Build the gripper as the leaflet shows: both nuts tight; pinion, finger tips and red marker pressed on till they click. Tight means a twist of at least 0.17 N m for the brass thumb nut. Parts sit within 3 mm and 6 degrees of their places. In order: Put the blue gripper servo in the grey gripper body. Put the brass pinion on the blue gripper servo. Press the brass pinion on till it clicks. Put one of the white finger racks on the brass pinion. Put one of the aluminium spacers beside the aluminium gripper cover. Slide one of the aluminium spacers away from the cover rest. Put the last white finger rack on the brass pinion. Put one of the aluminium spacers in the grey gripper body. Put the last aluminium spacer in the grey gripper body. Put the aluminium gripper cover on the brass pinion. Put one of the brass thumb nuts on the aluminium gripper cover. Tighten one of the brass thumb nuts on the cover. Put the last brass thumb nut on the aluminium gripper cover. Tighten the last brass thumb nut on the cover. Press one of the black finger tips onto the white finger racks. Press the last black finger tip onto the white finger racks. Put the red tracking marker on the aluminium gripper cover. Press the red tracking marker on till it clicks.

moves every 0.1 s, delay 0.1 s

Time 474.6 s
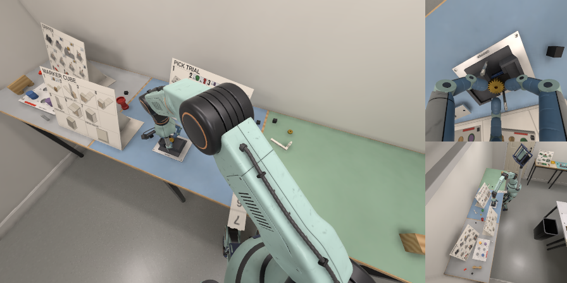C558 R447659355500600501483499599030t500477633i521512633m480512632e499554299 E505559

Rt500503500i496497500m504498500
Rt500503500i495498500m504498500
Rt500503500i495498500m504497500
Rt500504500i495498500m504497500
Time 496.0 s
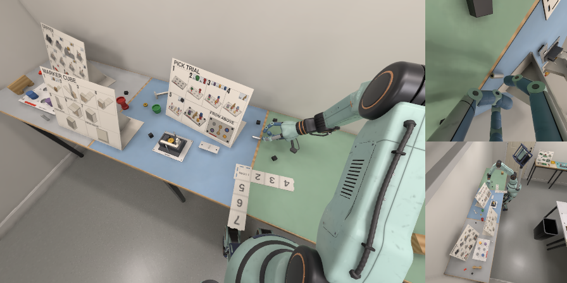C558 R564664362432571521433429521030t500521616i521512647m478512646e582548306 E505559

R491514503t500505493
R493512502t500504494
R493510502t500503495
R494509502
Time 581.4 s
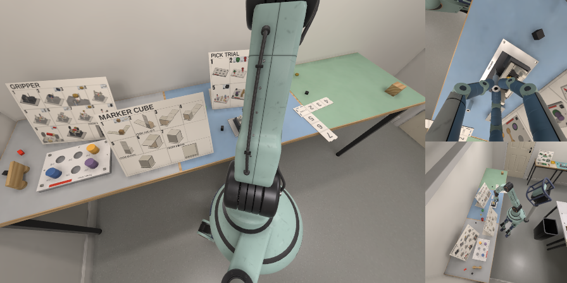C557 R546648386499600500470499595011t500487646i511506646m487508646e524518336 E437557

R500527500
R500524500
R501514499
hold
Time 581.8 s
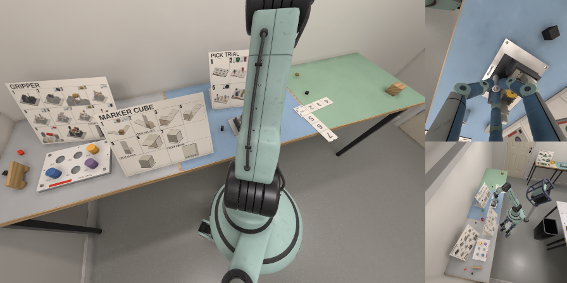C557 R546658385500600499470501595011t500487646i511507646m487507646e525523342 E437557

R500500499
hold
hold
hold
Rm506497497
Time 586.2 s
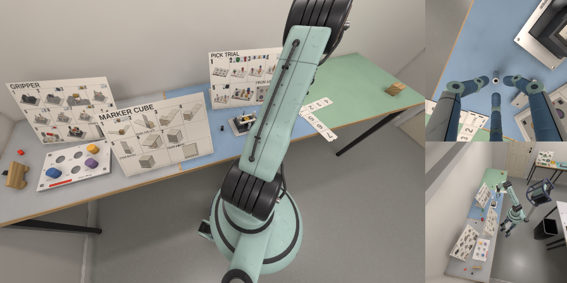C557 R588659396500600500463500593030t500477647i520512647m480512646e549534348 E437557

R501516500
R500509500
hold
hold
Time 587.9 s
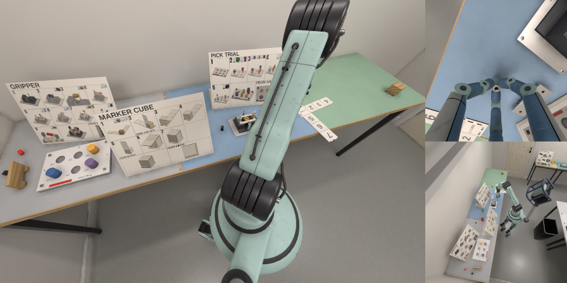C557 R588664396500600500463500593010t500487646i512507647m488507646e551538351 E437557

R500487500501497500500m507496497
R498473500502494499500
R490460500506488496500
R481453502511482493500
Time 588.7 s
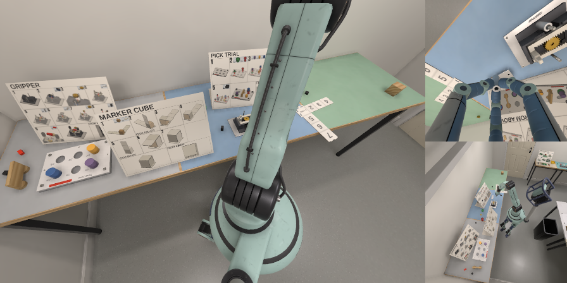C557 R574638399511596526428490569010t500488646i512506647m488507646e535518334 E437557

R446487511489472500500
R448496512482474503500
R451508511481478504500
R456517509484482504500
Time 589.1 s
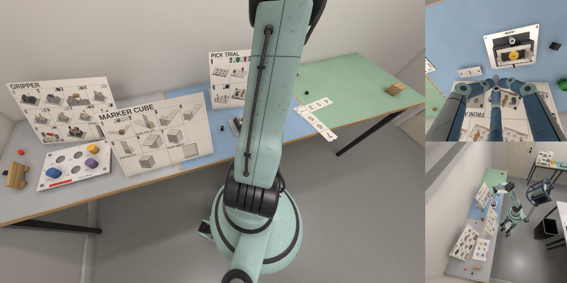C557 R551634403504599512407499536010t500488646i512506647m488507646e524516332 E437557

R471523506490488503500
R489523502496494501500
R498515500
hold
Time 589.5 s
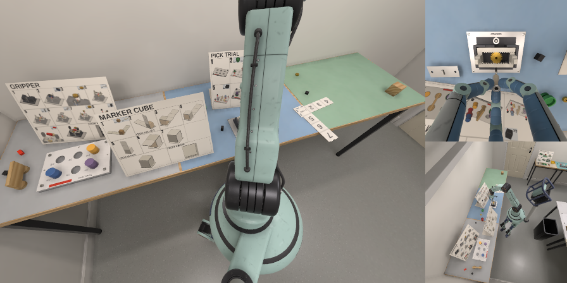C557 R541643404500600500402500521010t500488646i512506647m488507646e521523342 E437557

hold
hold
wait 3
R500502500
R500503501
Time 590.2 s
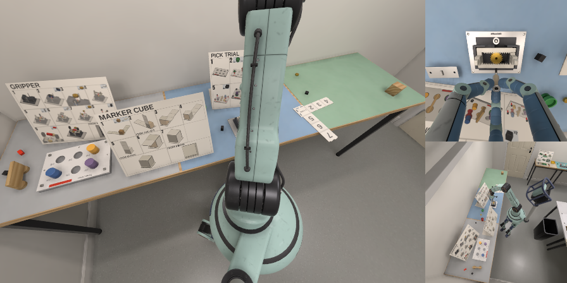C557 R541644404500600500402500521010t500488646i512506647m488507646e521523343 E437557

R499504501
R499505500
R500505500
R500505500
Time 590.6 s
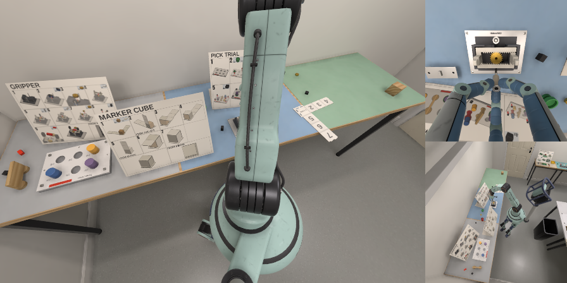C557 R540645405500600500402500521010t500488646i512506647m488507646e522524344 E437557

R500504500
R500504500
hold
hold
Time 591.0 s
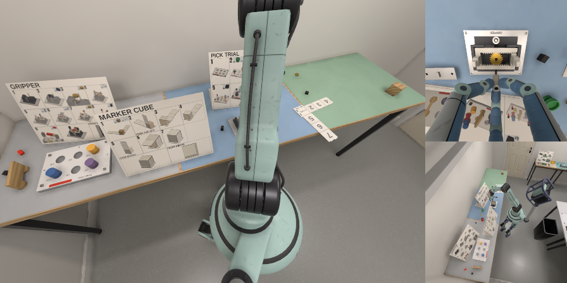C557 R540647405500600500402500521010t500488646i512506647m488507646e522525345 E437557

hold
R500510500
R501520500t500505498i492497496
R501523500
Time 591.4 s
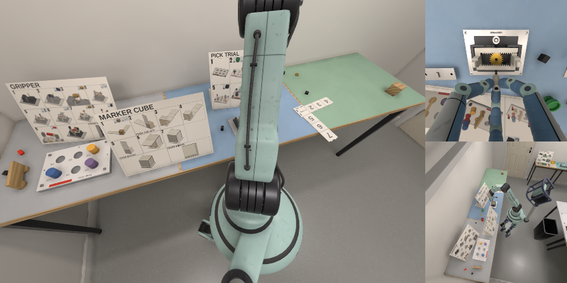C557 R540649405500600500402500521010t500488646i512506647m488507646e522526346 E437557

R500521500
R500512499
hold
hold
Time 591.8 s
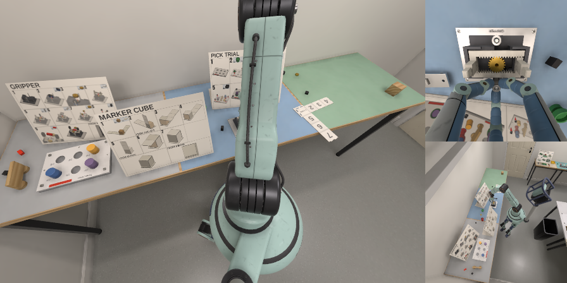C557 R541657405500600500402500521010t500487646i511507647m488507646e523530350 E437557

R500500500
Rt500504498i494497497m506497497
Rt500501499i498499499m502499499
Rt500499500i501501500m499501500
Rt500497500i503502500m497502500
Rt500497500
hold
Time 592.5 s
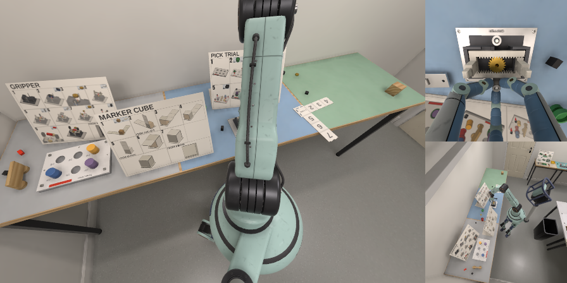C557 R541657405500600500402500521015t500485646i513508647m486508647e523530350 E437557

Rt500498500
R500495500i501500500
R500490500
R500492500501500500500
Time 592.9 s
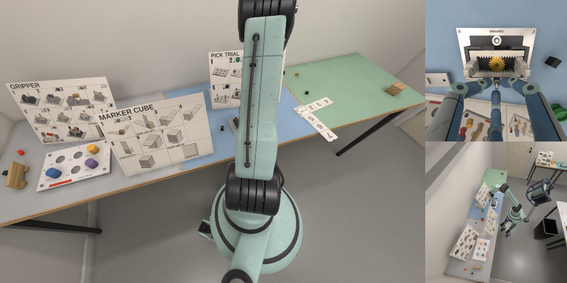C557 R541656404500600500402500521019t500483646i515509647m485508647e523529349 E437557

hold
hold
hold
hold
R502490500500506500500t500488500i510506500m490506500
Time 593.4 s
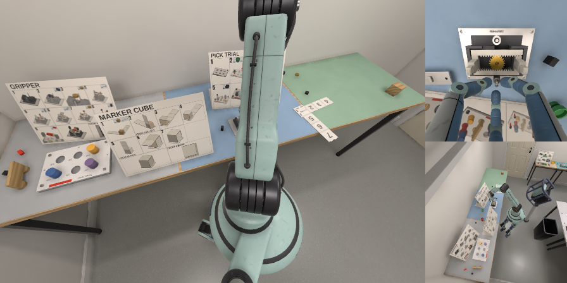C557 R541655405500600501402500521019t500483646i515509647m484508647e522528348 E437557

R506481501500513500500t500476500i521512500m480512500
R513480503502524500500t500468500i529517500m471517500
R520484504504534500500t500464500i533519500m467519500
R524490505506540501500t500468500i531518500m469518500
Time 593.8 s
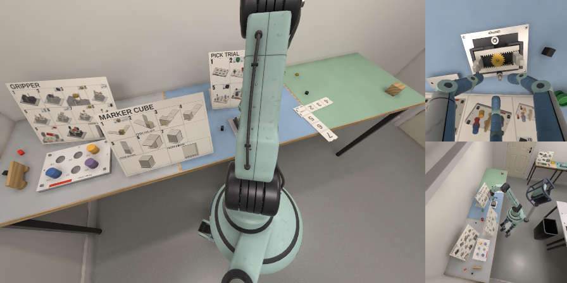C557 R544648405500600502409499540060t500460647i533519647m467519647e523525345 E437557

R525493505508543501500
R524496505508544502500t500489499i510506499m490506499
R523498505507545503500
R522500504506546504500
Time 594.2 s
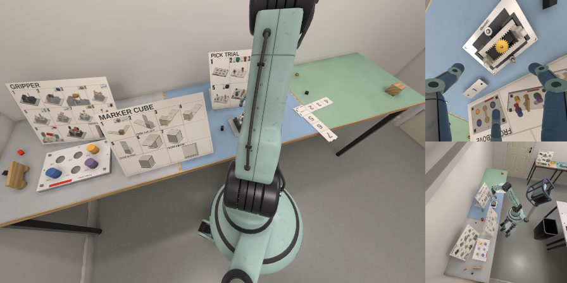C557 R554645408502599512450490586127t500429647i562536647m438536647e527523342 E437557

R521501505506546505500
R522502505504546506500
R522503505503546506500
R522504505501547507500
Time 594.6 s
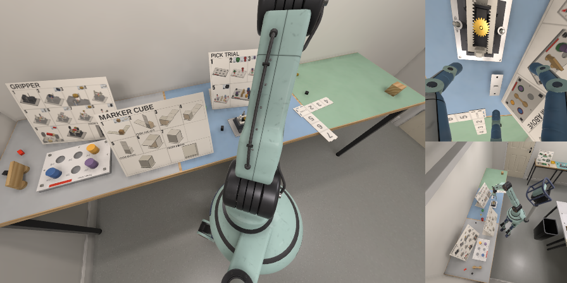C557 R564645410505598517517482597130t500427646i563537647m437536647e532524343 E437557

R521506505499546508500
R521507505497545507500
R521509506495545507500
R521512506494545507500
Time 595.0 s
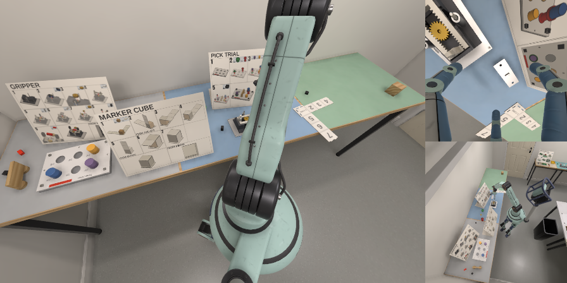C557 R573648412505599513577488563130t500427646i563537647m437536647e537529347 E437557

R521516505494543505500
R517520504495540504500
R513523503496536502500
R507524502497525501500
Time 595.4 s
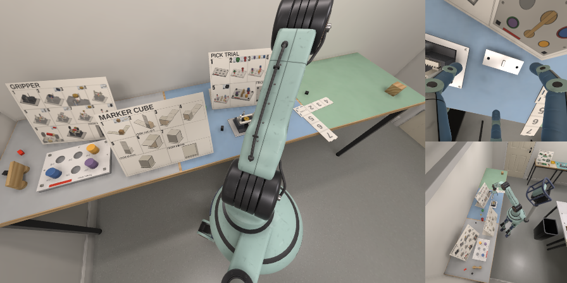C557 R581654414501600502600499504130t500427646i563537647m437536647e545539354 E437557

R503522501499513500500
R500513500500505500500
hold
R500500500501500500500
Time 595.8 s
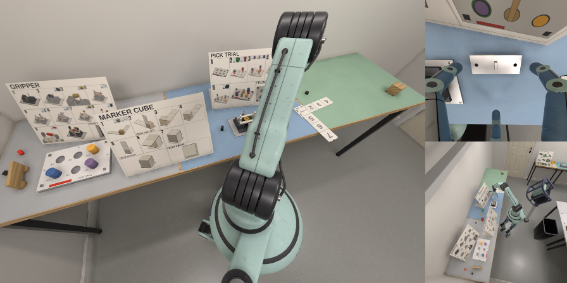C557 R583663414500600499598500479130t500427646i563537647m437536647e548546358 E437557

R500500500
hold
hold
R500507500
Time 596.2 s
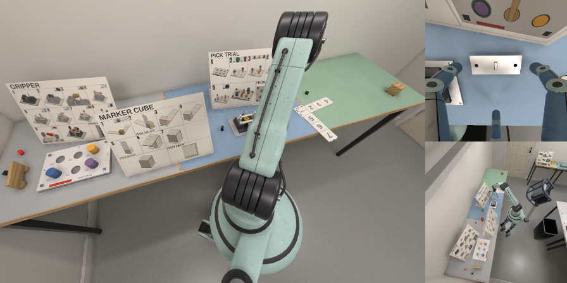C557 R583663414500600500598500479130t500427646i563537647m437536647e548545358 E437557

R500514501500499499500
R500516501
R500513501
R500508500
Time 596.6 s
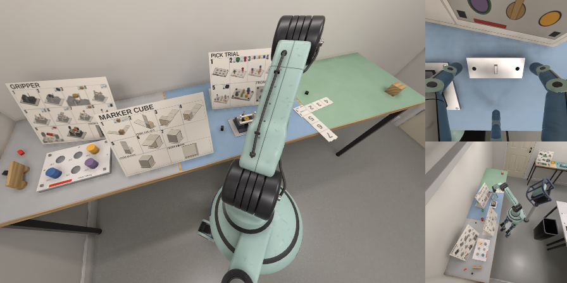C557 R583667414500600500598500480130t500427646i563537647m437536647e548548359 E437557

hold
hold
Rt500505501i497498500
hold
Ri496498501
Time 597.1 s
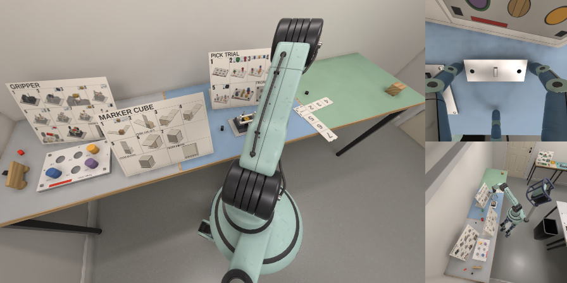C557 R583669414500600500598500480127t500429647i561536647m437536647e549549360 E437557

Rt500503500i496498500
Ri497498500
Rt500502500i498498500
Rt500503500i498498500
Ri497498500
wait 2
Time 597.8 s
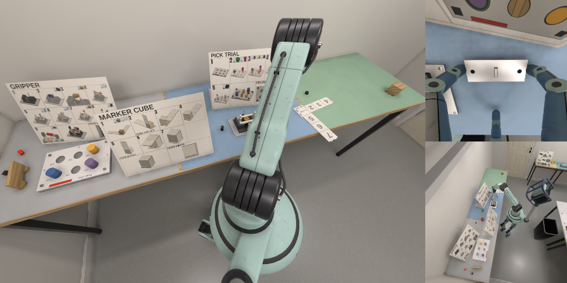C557 R583669414500600500598500480120t500434647i556533647m437536647e549549360 E437557

Rt500501499
Ri498497499
R500498500
R499489499500497500500i498496500
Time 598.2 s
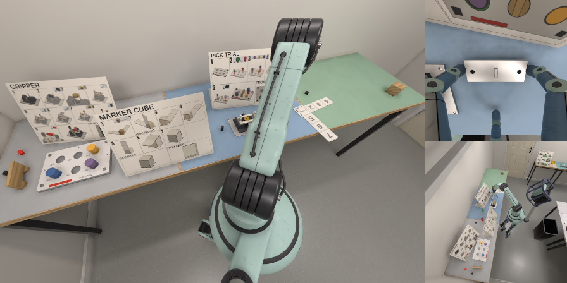C557 R583669414500600500598500480119t500434646i556533647m437536647e549549360 E437557

R498477499501492499500
R495465497505484497500
R491458495509475495500
R487458492511470492500
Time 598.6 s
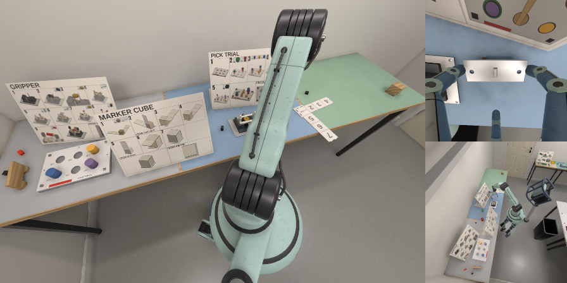C557 R582661414502600503600498492120t500433646i556532646m437536647e546542356 E437557

R484462490512469490500
R479466488509466489500
R474469486505463490500
R469476484497462493500
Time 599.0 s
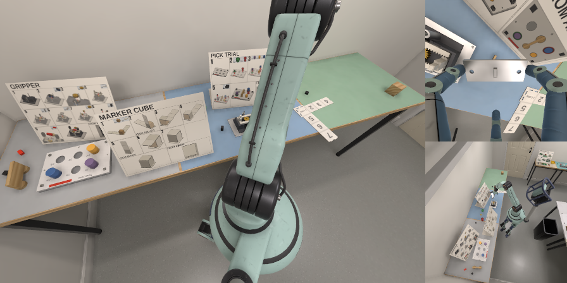C557 R576644410510597522591482537120t500433646i556532646m437536647e536524342 E437557

R466485484490463497500
R466498485485465500500
R467510485483468502500
R470523486484471502500
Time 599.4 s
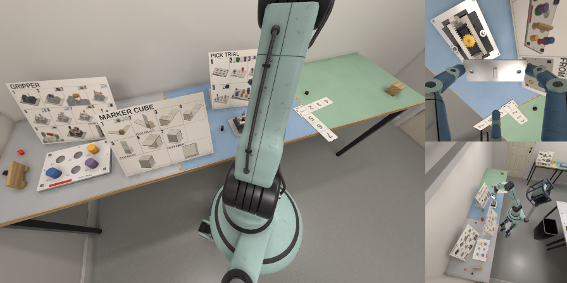C557 R562637403505598517557483581120t500433646i556532646m437536647e528518335 E437557

R475530488488475502500
R485530492493483502500
R494524497498492501500
R499513499
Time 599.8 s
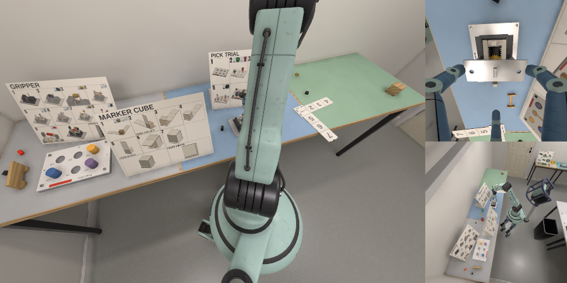C557 R551648398500600500524500597120t500433646i556532646m437536647e527523343 E437557

R500504499
hold
hold
hold
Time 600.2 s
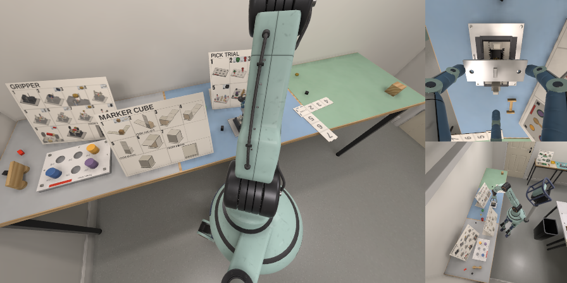C557 R551652397500600500522500598120t500433646i556532646m437536647e527525344 E437557

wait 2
R500501501
R500503502
R500504501
R500504500
R500504500
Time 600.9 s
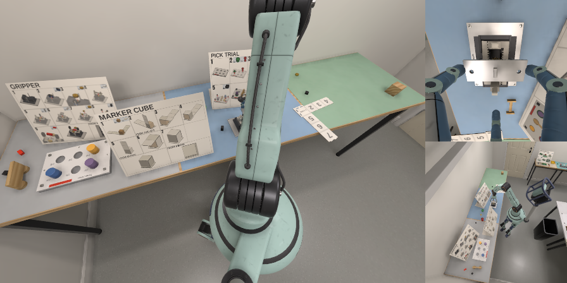C557 R551653398500600500522500598120t500433646i556532646m437536647e527526345 E437557

R500505500
R500504500
R500503500
hold
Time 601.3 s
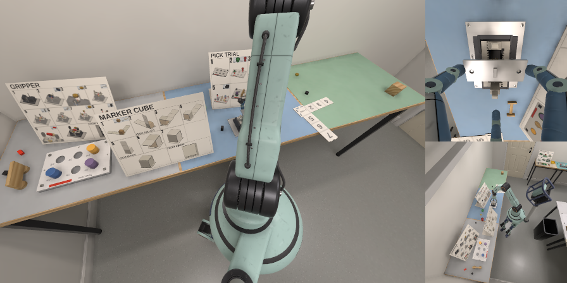C557 R551655398500600500522500598120t500433646i556532646m437536647e528527346 E437557

hold
R500500500
hold
R500501500
R500507500
R500512500
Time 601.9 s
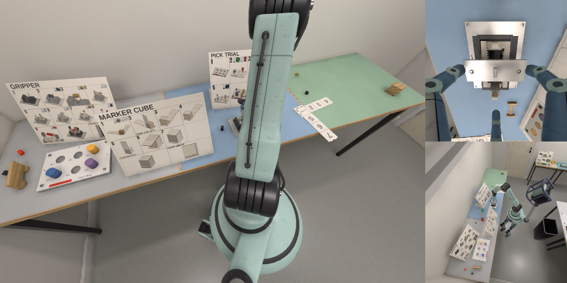C557 R551655398500600500522500598120t500433646i556532646m437536647e528527347 E437557

R500509500
hold
hold
Rt500502500i498500500
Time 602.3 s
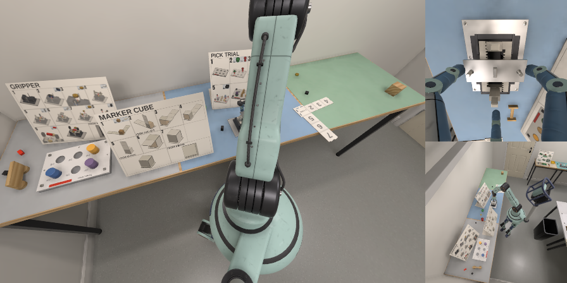C557 R551659398500600500522500598120t500433646i556531646m437536647e528529348 E437557

Rt500501500i499500500
Rt500499500i501500500m499501500
Rt500497500i503501500m498501500
Rm501500500
Rm503498500
Rt500498500i504503500
Rt500499501
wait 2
R500499500
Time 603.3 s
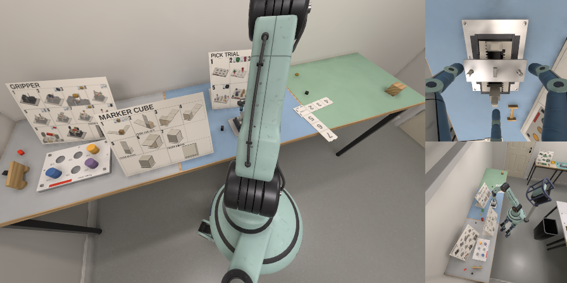C557 R551659398500600500522500598125t500429647i561535646m439535647e528529348 E437557

R500494500
R500489500
R500492500
hold
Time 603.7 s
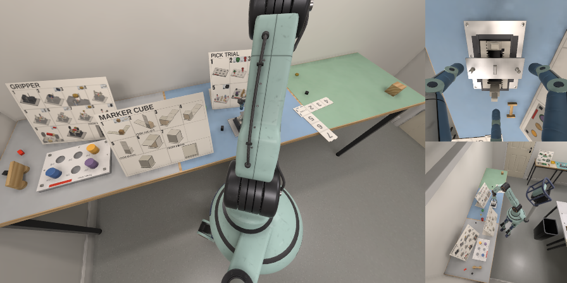C557 R551656398500600500522500598125t500429647i562535646m439535647e528527347 E437557

R500500500
hold
R499498500t500507500i494497500m504497500
R498488501500497500500t500513500i489494500m510494500
R495477505502493500500i489494500
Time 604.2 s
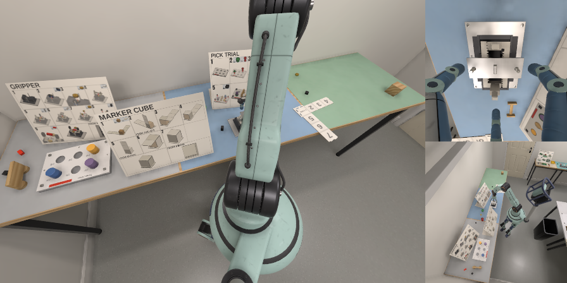C557 R550655398500600500521500598119t500433647i559534646m441534647e528527346 E437557

R484471513506486499500t500507500i489494500m510495500
R472472521511478497500t500503500i489494500m510495500
R466478525515474495500t500503500i489494500m510494500
R465484525518472494500t500506500i490494500m510494500
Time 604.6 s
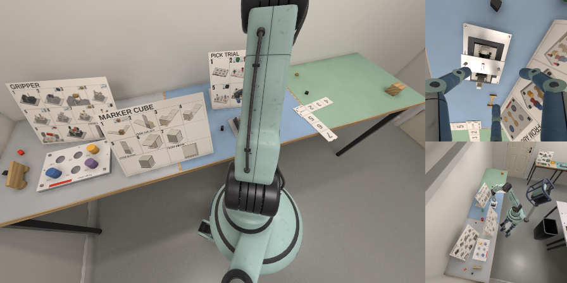C557 R542643405502599512496488599092t500443647i545526646m454527647e522521340 E437557

R465488523519471493500t500508500i490494500m510494500
R463491522518469492500t500509500i490494500m510494500
R459493523514465490500t500509500i490494500m511494500
R454494524510461488500t500512500i490494500m511494500
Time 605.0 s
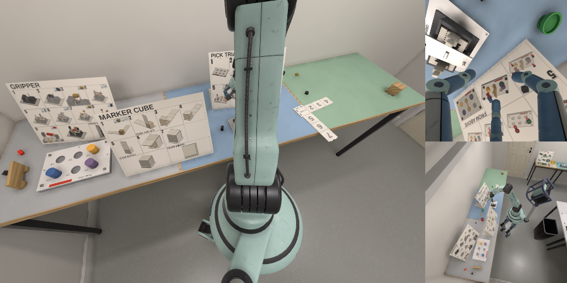C557 R526638416502592538451467581068t500452647i533519647m465520647e514517334 E437557

R449496522507458486500t500512500i491495500m511494500
R446498518506456485500t500512500i496497500m505497500
R445501513505456484500t500513500i497498500m504498500
R445504509503457484500t500503499i495497499m505497498
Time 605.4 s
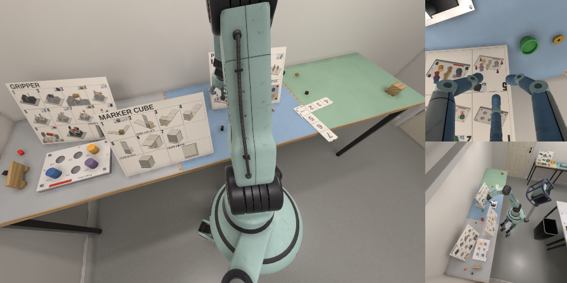C557 R504637425494589546408478532043t500467647i524514647m476514647e507519335 E437557

R445507504499458485500t500504500i499499500m502499500
R447509499494461486500t500503499i497498499m504498499
R454512495489466487500t500507498i494497497m506496497
R460514492486470488500t500501500i499499500m501499500
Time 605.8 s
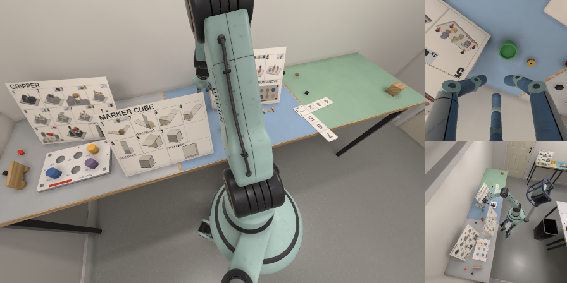C557 R480640426489593536404500472034t500473646i521512646m480512646e499523339 E437557

R464518490483473489500t500500501i503502501m497502501
R466523489482474490500
R471531488485476492500m497502501
R477537489488478494500
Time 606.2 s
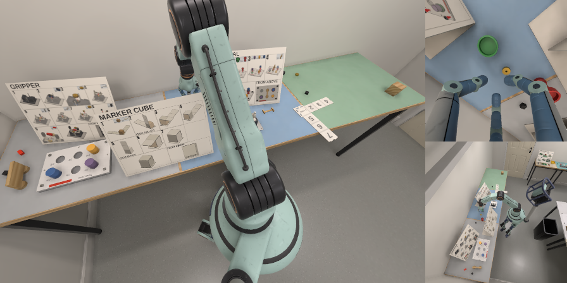C557 R465649420496600509423503436034t500474647i522513646m479513646e490534347 E437557

R486535493493485497500
R495526497497493500500
R500515499
hold
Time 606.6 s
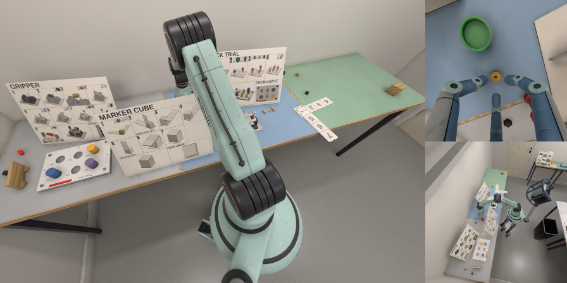C557 R460662417500600499437499422035t500474647i523513646m478513647e484546354 E437557

R500500500501500500500
hold
R500500500
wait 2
R500509500
